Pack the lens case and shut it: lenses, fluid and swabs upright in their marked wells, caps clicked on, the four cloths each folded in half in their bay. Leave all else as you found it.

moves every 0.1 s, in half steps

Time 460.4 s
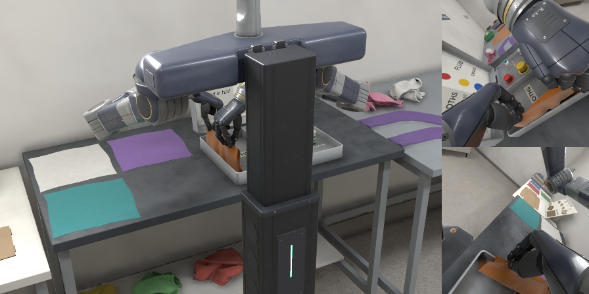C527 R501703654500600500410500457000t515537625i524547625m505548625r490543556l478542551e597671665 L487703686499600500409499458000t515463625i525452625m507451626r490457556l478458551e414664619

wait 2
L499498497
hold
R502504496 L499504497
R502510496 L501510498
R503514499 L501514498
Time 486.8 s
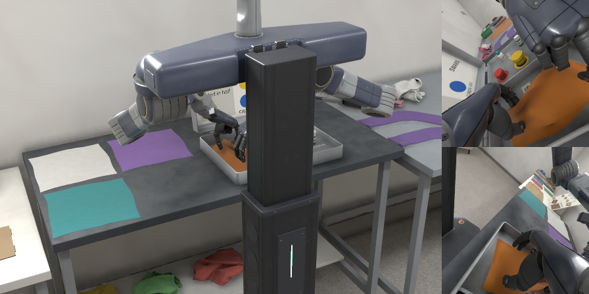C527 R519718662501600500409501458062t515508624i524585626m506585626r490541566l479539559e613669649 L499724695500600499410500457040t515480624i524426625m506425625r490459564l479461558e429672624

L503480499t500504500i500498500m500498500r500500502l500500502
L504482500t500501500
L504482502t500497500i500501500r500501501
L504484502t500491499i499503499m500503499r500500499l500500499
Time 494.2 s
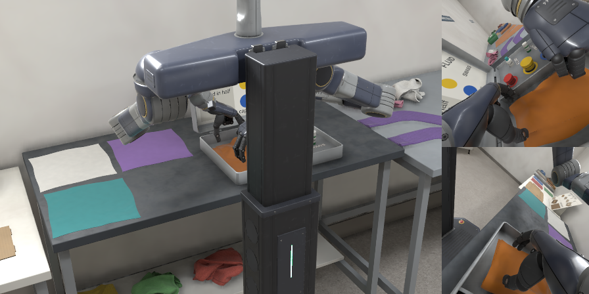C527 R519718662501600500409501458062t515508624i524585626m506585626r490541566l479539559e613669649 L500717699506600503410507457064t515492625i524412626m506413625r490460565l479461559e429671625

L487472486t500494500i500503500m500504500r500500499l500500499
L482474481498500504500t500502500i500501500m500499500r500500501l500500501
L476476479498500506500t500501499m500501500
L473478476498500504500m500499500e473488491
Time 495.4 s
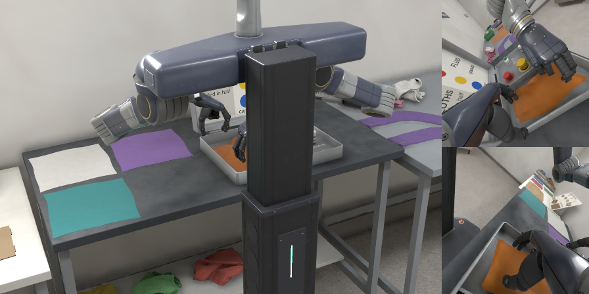C527 R519718662501600500409501458062t515508624i524585626m506585626r490541566l479539559e613669649 L488707689499600500410500457061t515491625i524415625m506415625r490460566l478461559e418668620

R491484492 L489496491
R480468485499498502500t500501500m500499499 L475494483
R471456477i500499500 L461494475
R462452473 L452494469500502500500
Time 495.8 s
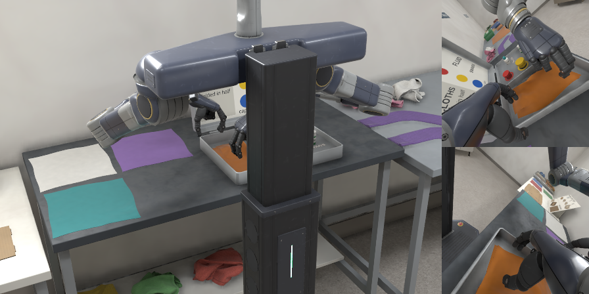C527 R516712660500600500410500457061t515509624i524585626m506584625r490541566l479539559e611668652 L483706686499600500410500457061t515491625i524415625m506415625r490460566l478461559e415670616

R450464468 L445494466e468502463
R444478463499500502500 L441494464e468500458
R438488461 L441494464498502499500e471504455
R434492461500502500500 L441496464e475506457
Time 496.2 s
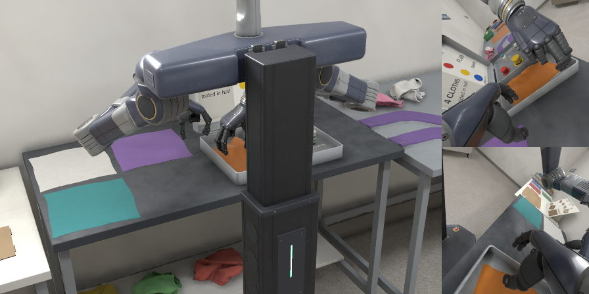C527 R504706652500600499410499457061t515509624i524584626m506584625r490541566l479539559e601670663 L471705679500600500409500458061t515491625i524415625m506415625r490460566l478461559e408671606

R430494460 L441496464e477506456
R428494459 L441496464500502500500e480506455
R427496458499502502500 L441498464e482504455
R425496457 L441498464
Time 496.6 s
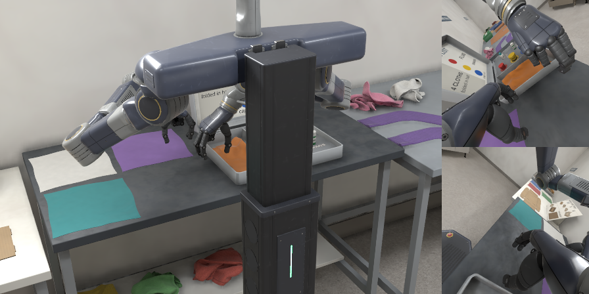C527 R487705644500600499409500458061t515509624i524584626m506584625r490541566l479539559e583673673 L457705671500600500409500459061t515491625i524415625m506415625r490460566l478461559e403672595

R425496455502502501500e402506532 L440500466499502502500
R424498455502502501500e400502525 L442500467
R425498457e405502514 L442500467
R427498458499502502500e408500507 L442500467500502500500
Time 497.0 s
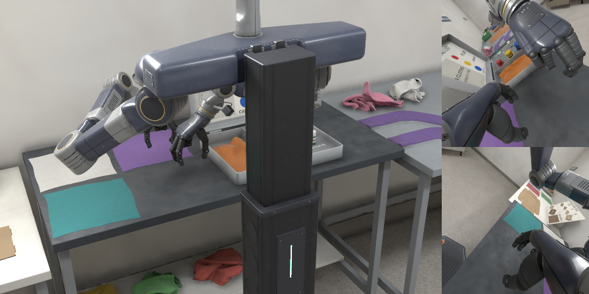C527 R470705634500600500409500459061t515509624i524584626m506584625r490541566l479539559e561673679 L444705664499600500408499460061t515491625i524415625m506415625r490460566l478461559e401673585

R429500457 L440502466
R431500458 L440504466
R430502460501502503500 L442506467
R430504460 L442508467e494494469
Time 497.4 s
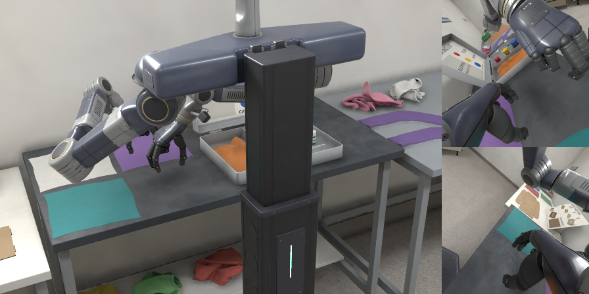C527 R454705625500600500408500460061t515509624i524584626m506584625r490541566l479539559e541673677 L430706657500600500408500461061t515491625i524415625m506415625r490460566l478461559e400674576

R430508460500502500500 L440510468497502501500e493492471
R429510461 L440510468e496494474
R430510460499502502500 L442512469500502500500e498496475
R432512460 L443514470e497496477
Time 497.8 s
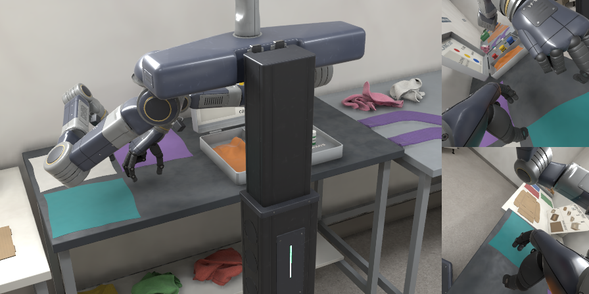C527 R437707616501600499408500462061t515509624i524584626m506584625r490541566l479539559e523671672 L416709650500600500407500462061t515491625i524415625m506415625r490460566l478461559e399673569

R432514460 L446514468e498496480
R433516463501502503500 L446514468499502502500e498494484
R433518463 L447516471e497494488
R435520464 L448518474e496494490
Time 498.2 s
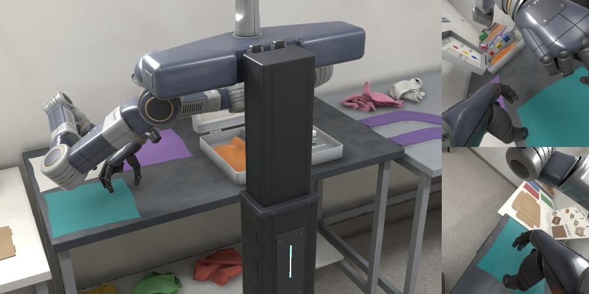C527 R422711608500600500407500463061t515509624i524584626m506584625r490541566l479539559e509668663 L404712643500600500407499463061t515491625i524415625m506415625r490460566l478461559e398672565

R438524467499502502500 L449522472e498496490
R442530469 L453526473e499496493
R449534472 L460530477
R459532478 L467528482
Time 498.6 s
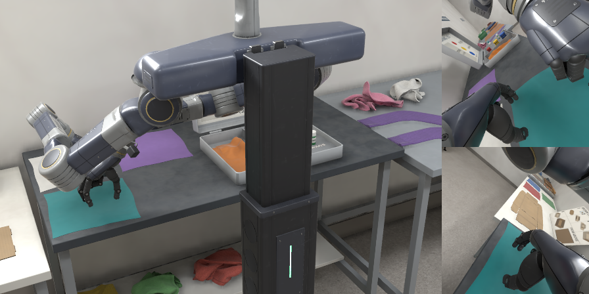C527 R408718600500600499407500463061t515509624i524584626m506584625r490541566l479539559e499666651 L392719637500600500407499463061t515491625i524415625m506415625r490460566l478461559e398671563

R473526486 L478522486
R483516493 L486514492
R493506497
R501500498
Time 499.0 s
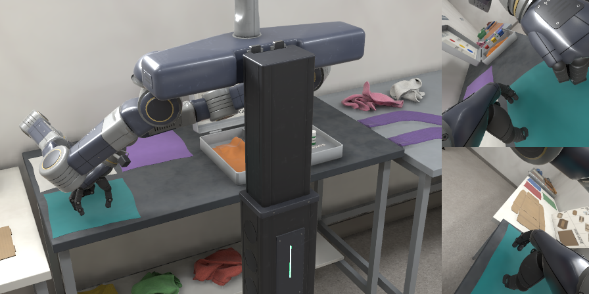C527 R403722598500600499407500463061t515509624i524584626m506584625r490541566l479539559e496666646 L388722635500600499407499463061t515491625i524415625m506415625r490460566l478461559e399672563

L503498499
hold
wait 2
R504500500 L504498500
R506498500 L506498502
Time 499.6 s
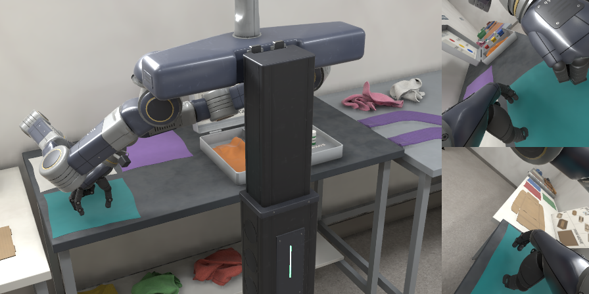C527 R403722598500600499407499463061t515509624i524584626m506584625r490541566l479539559e496666646 L388722635499600499407499463061t515491625i524415625m506415625r490460566l478461559e399672563

hold
hold
R503500499
hold
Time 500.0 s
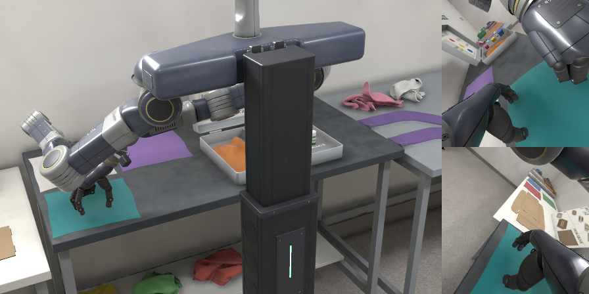C527 R403722598500600499407499463061t515509624i524584626m506584625r490541566l479539559e496666646 L389722636499600499407499463061t515491625i524415625m506415625r490460566l478461559e399672563

hold
R503502499 L503502499
R503506499 L503506499
R503510499 L503510497500502500500
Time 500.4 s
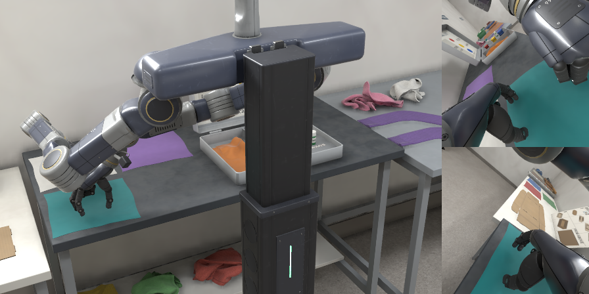C527 R403723598500600499407499463061t515509624i524584626m506584625r490541566l479539559e496667646 L389723636499600499407499463061t515491625i524415625m506415625r490460566l478461559e399672563

R501514498 L503512497
R501514498 L503512499
R503512499 L503512499
R503512499502500501500 L503510499
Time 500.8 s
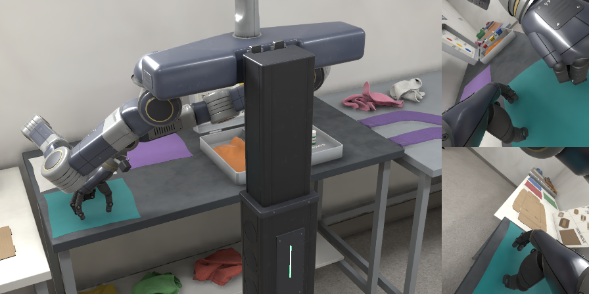C527 R403726598500600499407499463061t515509624i524584626m506584625r490541566l479539559e496668645 L389726635499600499407499464061t515491625i524415625m506415625r490460566l478461559e399673564

R503510497 L503508499
R503506497 L503504499502500501500
hold
L503498499
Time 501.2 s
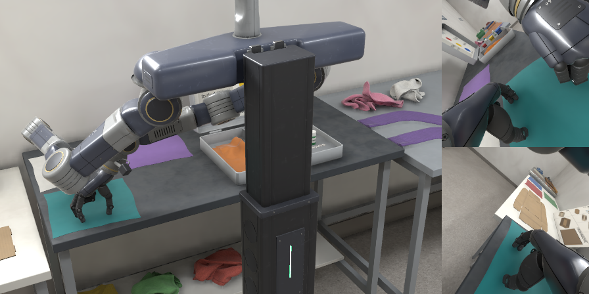C527 R403728598499600500407499463061t515509624i524584626m506584625r490541566l479539559e496668644 L389728635500600500407500464061t515491625i524415625m506415625r490460566l478461559e400674563

L503498499500500500500
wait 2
R503500499 L503500499
R503504499 L503502499
R503506499 L503504499
R503506499 L503506499
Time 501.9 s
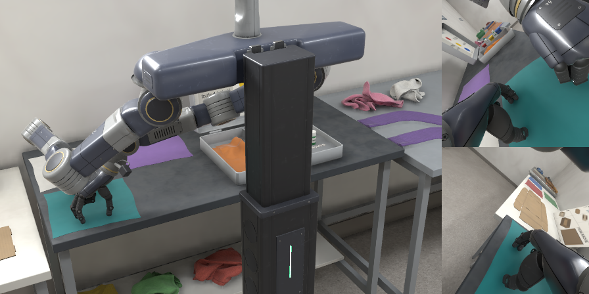C527 R403729598499600500407499463061t515509624i524584626m506584625r490541566l479539559e496669644 L389729635500600500407500464061t515491625i524415625m506415625r490460566l478461559e400674564

R503506499 L503506499
R504508500 L503504499
Ri500501500 L503506499
Lm500500501
Rt500501500
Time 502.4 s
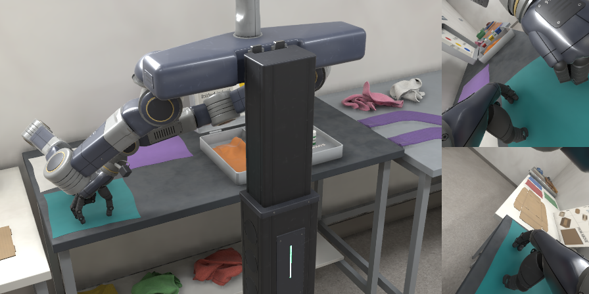C527 R403729598499600500407499463061t515509624i523584625m506584625r490541566l479539559e496669643 L389729635500600501407500464061t515492625i524416625m506416625r490460566l478461559e400674564

hold
Ri501501500
L501504498
Rm501501501
Rt500506500i500495500m500495500 Lt500496500i500505500m500505500
hold
Rm500495500
Rt500501500i500495500m500495500 Lt500496500i500505500m500505500
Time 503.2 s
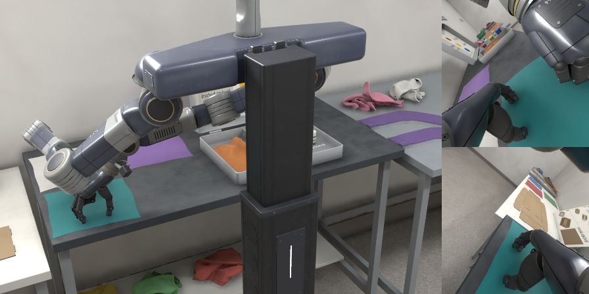C527 R403729598499600500407499464057t515509624i524582626m506580625r490541566l479539559e496669643 L389729636500600501407500464056t515489625i524419625m506417625r490460566l478461559e400674564

Rm500495500 Lt500496500i500505500m500505500
Ri500495500 Lt500496500m500501500
Ri500495500m500495500 Lt500496500i500505500m500499500
Rm500495500 Li500505500m500499500
Ri500495500m500495500 Lt500495500i500501500
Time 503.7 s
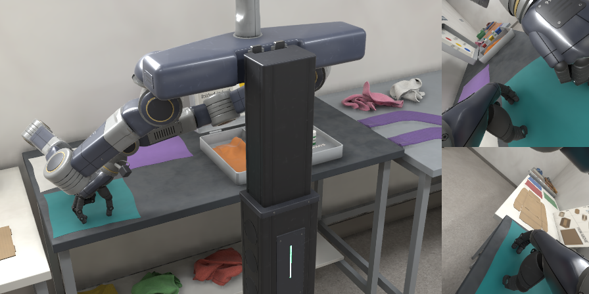C527 R403729598499600500407499464055t515508624i524580626m506574625r490541566l479539559e496669643 L389729636500600500407500464054t515487625i524420626m506418625r490460566l478461559e400674564

Rm500495500
Rm500495500 Lt500496500
R504510500i500494499m500495500 Lt500495500i500501500
Rm500495500 Li500501500
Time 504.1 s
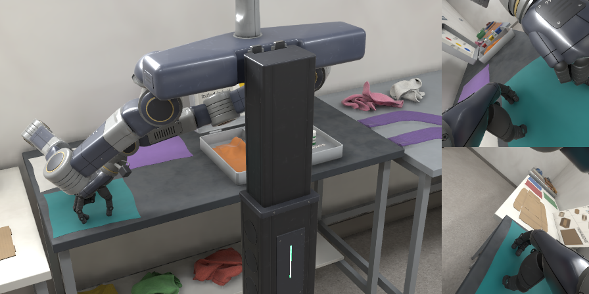C527 R402729598499600500407499464052t515507624i524579626m506568625r490541566l479539559e496669643 L389729635500600500407500464053t515486625i524419626m506417625r490460566l478461559e400674564

Ri500498500m500495500
R506508500i500503500 Lt500495500
Rt500507500i500499500m500498499 Li500501500
Rt500511500i499495500m500496499r500500498l500500498
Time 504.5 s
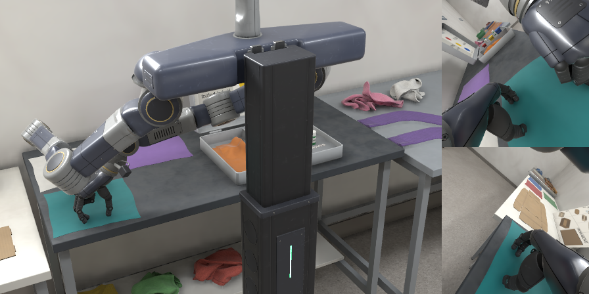C527 R402729598499600500407499463050t515508624i524577625m506567625r490541566l479539559e496669643 L389729635500600500407500464052t515484625i524419626m506417625r490460566l478461559e400674564

R506510502t501514499i499493499m500495498r500500497 Lt500495499i500501500
R504510502t501514499i499493499l501500497 Lt500495499
Rt501513499i499492499m500497499r500500497 Lt500495499
Ri500494500m500497500r500500497l501500498 Lt500497500
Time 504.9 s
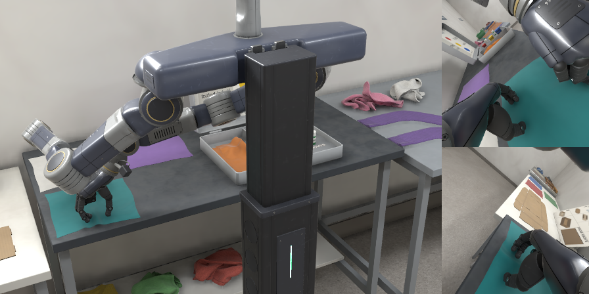C527 R403729598500600500407500464040t515512624i523572625m506562624r490541563l479540556e496669643 L389729635500600500407500464046t515480624i524419626m506418625r490460566l478461559e400674564

R503508499t501513499m500497500l500500498 Lt500497500i500499500
Ri500495499m500497500r500500497l500500498 L501506498
R504508500t500510499i500494499m500496499l500500498 Lt500497500
Ri500493499r500501497l500501498
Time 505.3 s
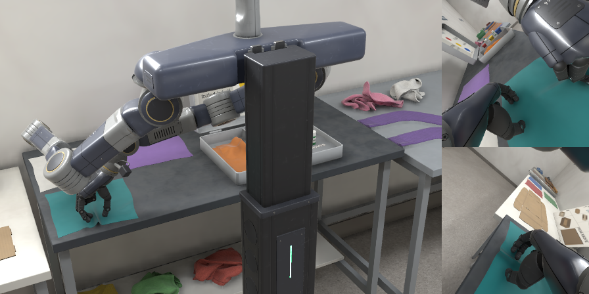C527 R403729598499600500407500463028t515521623i523568624m506558623r491541559l479540554e496669643 L389729635500600500407500464045t515478624i524419625m506417625r490460566l478461559e400674564

Rt500508499m500497500l500501498 L503504499
Rt501508499i500497500m500497500r499501498 Lt500496500
Rt501509499i500498500m500497500r499501498l500501499 L503506499
Ri500497500m500497500l500501499
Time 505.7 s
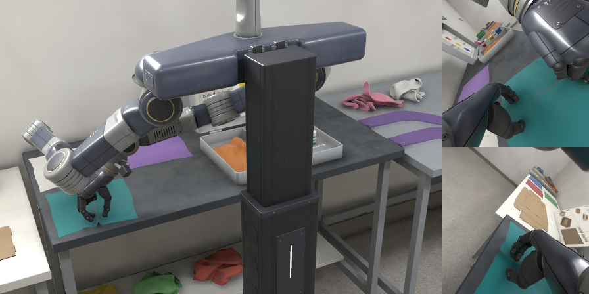C527 R403729598500600500407500463022t515522624i523563624m506555623r490542557l479541552e496669643 L389729635500600500407500464044t515477625i524419625m506417625r490460566l478461559e400674564

Rt501510499r500501499 Lt500496500
Rt501510499i500497500m500497500r500501499 Lt500495500
Rt501511499 Lt500498500
Rt501511498i500498500m500497500 L503504499t500495499i500503500m500503500
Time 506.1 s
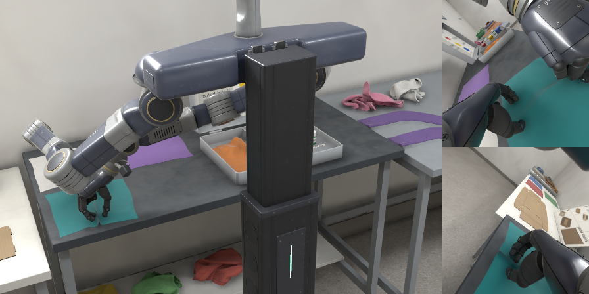C527 R403729598500600500407500463018t515523624i523559624m506552623r490543556l478542551e496668643 L389729635499600500407499464044t515477625i524419625m506417625r490460566l478461559e400674564

Rt501512498i500497500m500497500 Lt500491497i500505499m500505499r500500498l501500498
Rt501513498 L503506499t500488497i500506499m500506499r500500497
Rm500498500 Li499506500l501500497
Rt500512498i499498500m500498500 Lm500503500r500500497
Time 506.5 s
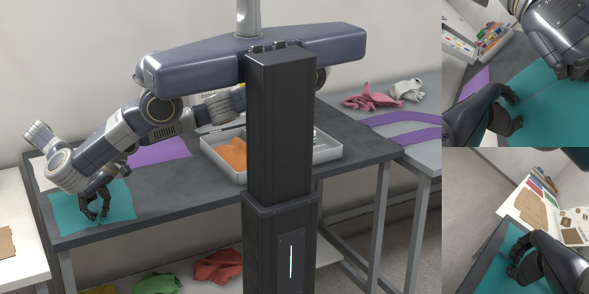C527 R403729598500600500407500464012t516526624i523557624m506549623r490543556l478542551e496668643 L389729636500600500407500464030t515466622i524421625m506422624r490460563l479461557e400675564

Rt500511498i499497500m500497500 Lt500497500i499506500m500503500r500500497l501500497
Rt501511498 L496506498
Rt501510498i500497499m500497499 Lt500498500i500507500m500502500r500500497l500500498
Rt501510498m500497499 Lt500498499i500508499m500502500l500500498
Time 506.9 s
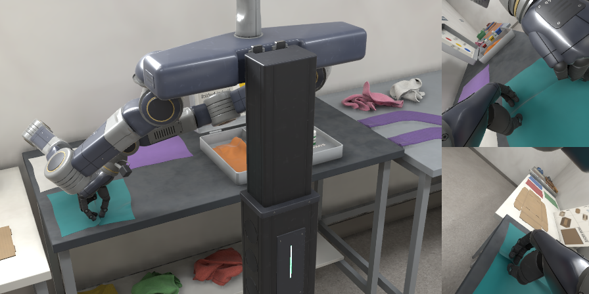C527 R403729598500600500407500463005t515531624i523554624m506547624r490543556l478542551e496668643 L389729636500600500407501464025t516463622i524421625m506425624r490460560l479461555e400674564

Ri500498500 L499508497t500498499r500499497l500500498
Lm500502500l500499498
Rt501510498i500498500m499496499 L497506497
Lr500499499l500499499
R501510498i500498500m499496499 Ll500499499
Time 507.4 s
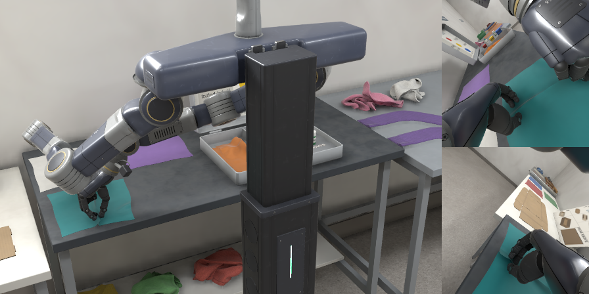C527 R403729598499600500407500463003t515531624i523552624m506546624r490543556l478542551e496668643 L389729636501600500407501464022t516461621i524422625m506428624r490459557l478459552e400675564

Rt501511497i500498499m500495498 Lr499499499
Ri500498499 Lr499499499l500499499
Rt501512497i500498499
R503510499 Lr500499499
Lr500499499
Rt501517495i499495499m498494497 L497506497499500502500t501494499i499510499m500503499r500499500
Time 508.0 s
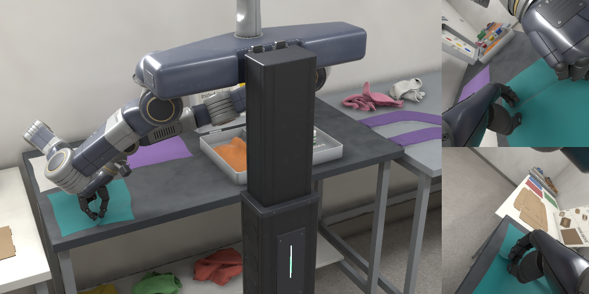C527 R403729598499600500407500463003t515531624i523551624m507546624r490543556l478542551e496668643 L389729636501600500407501464021t516461621i524422625m506428624r490457556l478458551e400675564

R503508499t502520494i499494498m498493496 L497504497500500500500t501492498i499511499m500504499
R503506499 L497504497501500498500i499512499
Rt502518494i498494498m499492496 L497504497501500498500t500494498i499511498m500504499
L499502497501500498500t500496499i499510499
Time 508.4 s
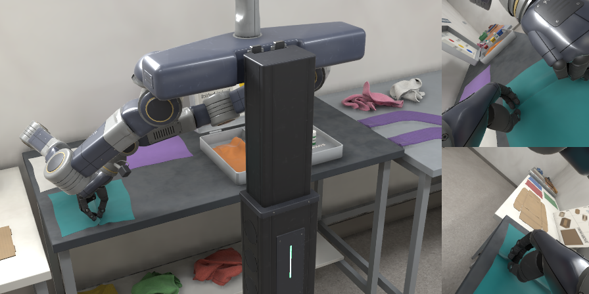C527 R402729598499600500407499463000t515534624i523550624m506546624r490543556l478542551e496669643 L389730635503600501407503464006t517453619i523431624m506432623r490457556l478458551e400675564

L501502498t500496499m500503500
Rt502518494 Li500505499m500503500
L503502499t500497499i500505499m500503500
Ri499494497 Lt500497499i500505499
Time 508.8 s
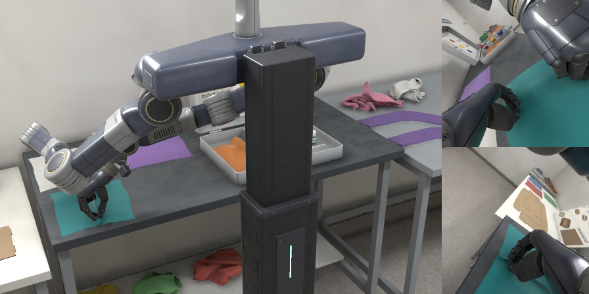C527 R402729598499600500407499463000t515534624i523550625m506546625r490543556l478542551e496669643 L389730635503600502407504464000t517450619i523436624m506435623r490457556l478458551e400675564

Lm500503499
Lt500497499
Li499504499
hold
Li499505499m500503500
hold
R506502502 L500500500i500505499
R506496502 L500494500t500496499
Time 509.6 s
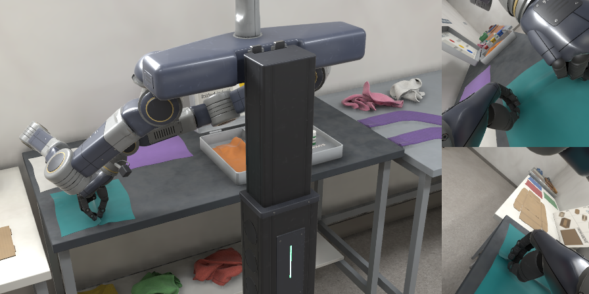C527 R403729598499600500407499463000t515535624i523550624m506547625r490543556l478542551e496669643 L389730635503600501407504464000t517450619i523437624m506437623r490457556l478458551e400675565

R504488502 L501484498i500505499
R503476499 L503474499t500495499
R503466497499500497500 L504468500i499505499m500504499
R505464498 L504464500t500494498
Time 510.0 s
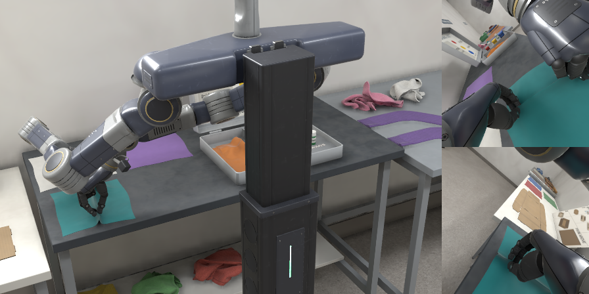C527 R403725598500600500407500463000t516534624i523550624m506547625r490543556l478542551e496667644 L389725636503600501407503464000t517450620i523437625m506436624r490457556l478458551e400674564

R504464500 L503464499499498502500i499506498
R503462499 L501464498m499505498
R503460499 L501464498i500507498
R503462499500498500500 L501464498
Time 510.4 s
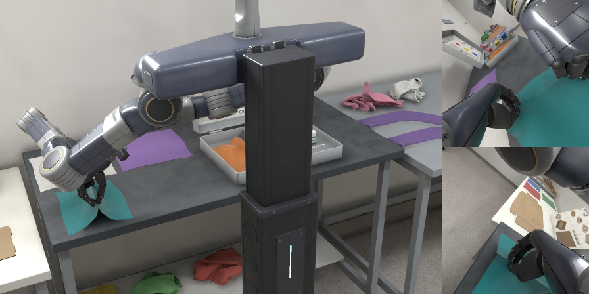C527 R403716598501600500407500463000t516534624i523550624m506547625r490543556l478542551e495664646 L389717635502600501407503463000t517449620i523437625m506439624r490457556l478458551e398672563

R504464500 L503462499t500494497e490482498
R504462500 L503464499499498502500e489480495
R504464500 L503466499
R504464500500498500500 L503464499
